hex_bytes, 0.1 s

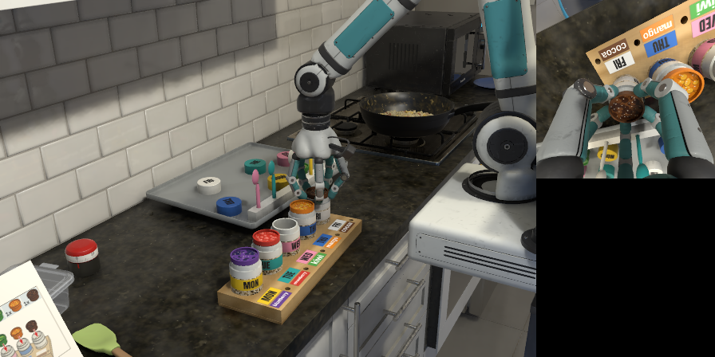R 87 520 1165, 1 100 0, -96 1 30, 45, tips 0 -30 146, 30 -10 146, 19 25 146, -18 24 146, -28 -9 147. Base. Camera 616, -2 38 92, 100 4 0

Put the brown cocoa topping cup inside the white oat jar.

800800800800800800CEA8007DE8128317F88188238268187E582B8197D27EB81C800800800
